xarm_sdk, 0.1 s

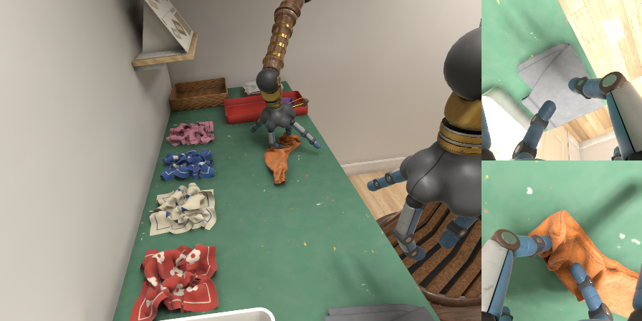R 601 -213 30, -20 -23 -95, 63 72 -30, 44, tips 0 -33 179, 145 0 158, 0 31 178, -146 0 158. L 502 555 238, 0 0 -100, -97 -24 0, 35, tips 0 27 179, 146 0 157, 0 -27 179, -146 0 158. Base. Camera 788 893 644, -1 -85 -52, -99 7 -10
right.set_servo_cartesian([600.6, -213.3, 30.1, -162.4, 0.2, 139.1])
right.set_gripper_position(193)
right.move_thumb(0.0, -32.8, 178.6)
right.move_index(145.4, -0.1, 158.0)
right.move_middle(-0.3, 31.2, 178.2)
right.move_ring(-145.5, 0.0, 158.1)
left.set_servo_cartesian([502.0, 555.2, 238.2, -180.0, -0.1, -75.9])
left.set_gripper_position(151)
left.move_thumb(0.0, 27.3, 178.7)
left.move_index(146.2, 0.0, 157.4)
left.move_middle(-0.1, -27.0, 178.6)
left.move_ring(-145.8, 0.2, 157.6)
base.move(0.0, 0.0, 0.0)

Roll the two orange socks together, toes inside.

right.set_servo_cartesian([602.6, -210.5, 29.8, -169.3, -0.1, 139.0])
right.set_gripper_position(204)
right.move_thumb(0.0, -32.5, 178.5)
right.move_index(146.3, -0.1, 157.9)
right.move_middle(0.2, 34.6, 179.4)
right.move_ring(-145.9, 0.0, 157.7)
left.set_servo_cartesian([502.2, 555.3, 238.2, -180.0, 0.0, -75.9])
left.set_gripper_position(152)
left.move_thumb(0.0, 27.5, 178.5)
left.move_index(145.9, 0.0, 157.5)
left.move_middle(-0.4, -27.1, 178.8)
left.move_ring(-145.5, 0.2, 157.6)
base.move(0.1, 0.2, 0.0)
